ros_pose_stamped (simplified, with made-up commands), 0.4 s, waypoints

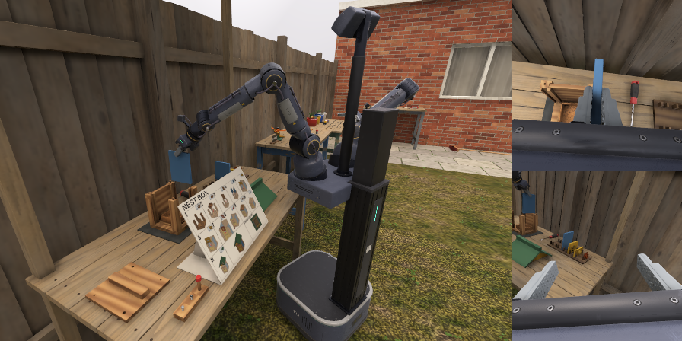R 256 -390 404, 63 77 -7, 74 -58 35, 110. L 405 662 329, 63 33 -70, 47 -88 0, 11. Base. Camera -634 1041 641, 73 -58 -35, -62 -78 0
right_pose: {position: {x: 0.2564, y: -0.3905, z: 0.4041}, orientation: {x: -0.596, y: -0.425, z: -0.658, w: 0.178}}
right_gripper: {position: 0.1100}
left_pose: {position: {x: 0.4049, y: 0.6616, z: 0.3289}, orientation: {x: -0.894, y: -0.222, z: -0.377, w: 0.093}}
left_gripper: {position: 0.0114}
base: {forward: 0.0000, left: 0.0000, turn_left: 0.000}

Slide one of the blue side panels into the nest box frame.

right_pose: {position: {x: 0.2563, y: -0.3905, z: 0.4040}, orientation: {x: -0.596, y: -0.425, z: -0.658, w: 0.178}}
left_pose: {position: {x: 0.4074, y: 0.6636, z: 0.3150}, orientation: {x: -0.892, y: -0.221, z: -0.382, w: 0.094}}
left_gripper: {position: 0.0002}
base: {forward: 0.0001, left: -0.0002, turn_left: 0.000}
